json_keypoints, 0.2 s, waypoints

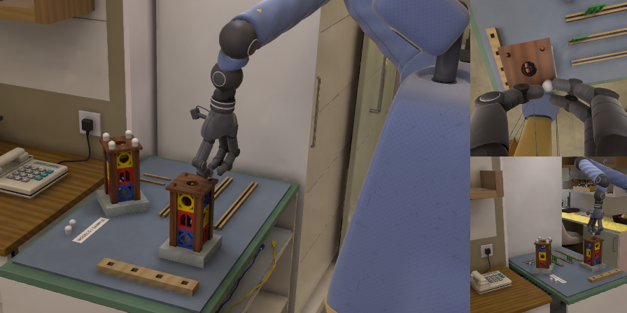R 620 -78 234, 12 2 -99, 2 -100 -2, 10, tips 0 -19 159, 15 15 160, -15 12 160. Base. Camera -287 1128 930, 53 -75 -39, -81 -58 4
{"arm": {"points": [606.1, -80.2, 353.2, 619.7, -62.7, 234.3, 620.1, -92.5, 233.7], "thumb": [0.0, -18.9, 158.9], "index": [15.2, 14.5, 160.5], "middle": [-15.2, 12.4, 159.5]}, "base": [0.0, 0.0, 0.000]}

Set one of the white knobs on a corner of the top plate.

{"arm": {"points": [606.0, -80.3, 348.0, 619.8, -63.4, 229.1, 620.3, -91.7, 228.5], "thumb": [0.0, -18.5, 158.0], "index": [15.2, 12.9, 159.7], "middle": [-15.2, 11.9, 159.6]}}
